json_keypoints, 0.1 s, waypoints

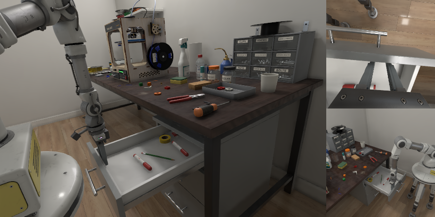R 284 -272 43, 0 -1 -100, 100 0 0, 31. Camera -417 -159 490, 80 -50 -34, -55 -83 -8
{"arm": {"points": [284.2, -271.3, 162.7, 259.1, -272.0, 42.6, 309.8, -271.9, 42.7]}}

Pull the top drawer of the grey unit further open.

{"arm": {"points": [291.4, -315.7, 169.6, 266.1, -341.4, 52.0, 319.8, -338.3, 52.1]}}
